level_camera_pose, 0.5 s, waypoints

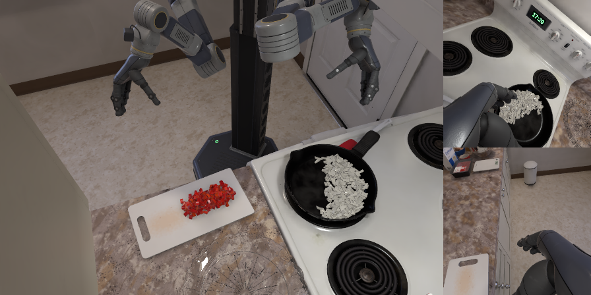R -252 662 661, 25 77 -59, -95 32 1, 96, tips 15 -12 123, 21 106 124, 4 106 125, -13 107 122, -28 104 102. L 315 633 682, -58 54 -60, -81 -41 41, 96, tips 15 12 123, 21 -106 124, 4 -106 125, -13 -107 122, -28 -104 102. Camera 1829, -3 79 61, 100 3 0
R437665415525577441405532501096t500500500i500500500m500500500r500500500l500500500 L579658421442554440419459541096t500500500i500500500m500500500r500500500l500500500

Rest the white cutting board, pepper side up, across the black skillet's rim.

R437681415525577441405532501096 L579674421442554439419459541096
